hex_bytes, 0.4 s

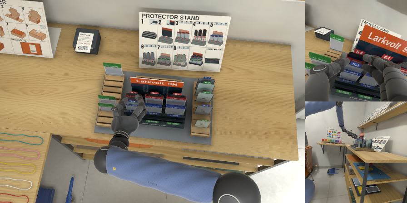R -92 1149 442, 15 42 90, 96 -27 -3, 37, tips 0 -31 177, 15 28 178, -15 30 179. Base. Camera 2200, 0 93 36, 100 0 0

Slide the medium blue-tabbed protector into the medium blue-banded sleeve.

89E88A759800800800B6F8007D18008008347FF800825800800800800
